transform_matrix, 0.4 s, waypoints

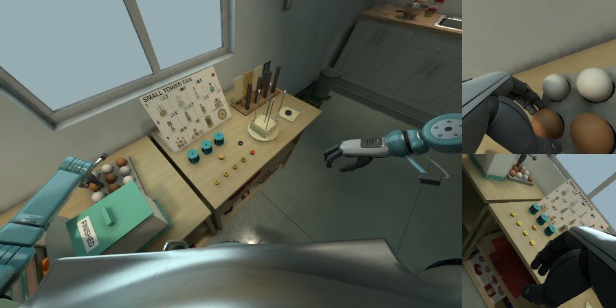R 341 -353 253, 3 2 -100, 51 86 3, 25, tips 15 27 125, 21 67 125, 5 67 125. L 418 579 45, 0 0 -100, -20 -98 0, 51, tips 15 -14 124, 21 -80 126, 4 -80 125. Base. Head -3 55. Camera 110 -4 675, 57 -3 -82, -5 -100 0
right matrix: -0.862 0.506 0.027 0.341 0.506 0.862 0.022 -0.353 -0.012 0.033 -0.999 0.253; gripper: 0.025; thumb: 0.015 0.027 0.125; index: 0.021 0.067 0.125; middle: 0.005 0.067 0.125
left matrix: 0.981 -0.195 0.000 0.418 -0.195 -0.981 0.001 0.579 0.000 -0.001 -1.000 0.045; gripper: 0.051; thumb: 0.015 -0.014 0.124; index: 0.021 -0.080 0.126; middle: 0.004 -0.080 0.125
base: 0.000 0.000 0.000
head: -0.054 0.958

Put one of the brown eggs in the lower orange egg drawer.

right matrix: -0.862 0.506 0.027 0.340 0.506 0.862 0.022 -0.353 -0.012 0.032 -0.999 0.253; gripper: 0.026; thumb: 0.015 0.026 0.124
left matrix: 0.981 -0.195 0.001 0.418 -0.195 -0.981 0.001 0.579 0.001 -0.001 -1.000 0.045; gripper: 0.041; thumb: 0.015 -0.019 0.124; index: 0.021 -0.075 0.126; middle: 0.004 -0.075 0.125
